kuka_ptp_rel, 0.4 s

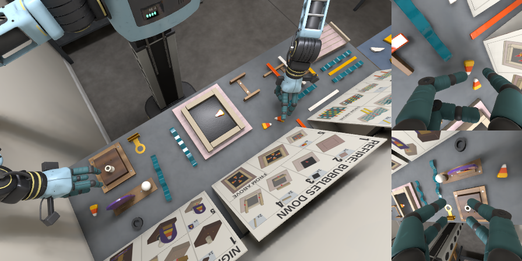R joints 107 92 -108 94 -69 82 -74, 419 -449 173, 10 37 -92, -26 -89 -38, 35, tips 19 -25 131, 19 26 132, -19 25 131, -19 -25 131. L joints 98 60 -123 103 -98 44 13, 512 255 51, 29 -18 -94, 78 -53 34, 28, tips 19 52 132, 19 9 117, -19 21 85, -19 92 115. Torso joints 781. Base. Camera 616 -210 739, -27 16 -95, 55 84 -1

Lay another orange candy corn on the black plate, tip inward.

R: PTP_REL {A1 0.02, A2 0.04, A3 0.02, A4 0.07, A5 -0.03, A6 0.01, A7 0.04}
R: GRIP(35.6)
L: PTP_REL {A1 -0.20, A2 0.53, A3 0.13, A4 0.13, A5 0.22, A6 -0.57, A7 -0.76}
